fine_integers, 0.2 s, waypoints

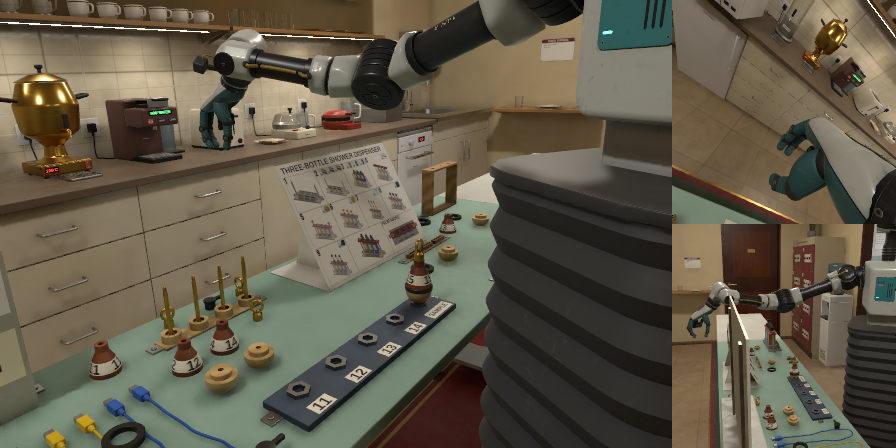R 402 -786 314, -1 0 -100, 51 -86 0, 35, tips 15 21 124, 24 71 125, 6 71 125, -10 40 66, -21 39 60. Base. Camera 495 380 459, -29 -91 -29, -95 31 -3
40226,-78585,31393,-30261,-8373,89,3522,1516,2123,12448,2387,7147,12502,618,7143,12534,-961,4029,6592,-2141,3887,5960,0,0,0

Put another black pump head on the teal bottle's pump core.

40115,-78665,31395,-30266,-8371,21,3535,1531,2124,12453,2385,7152,12500,614,7207,12548,-964,4027,6599,-2161,3942,5940,1723,813,428
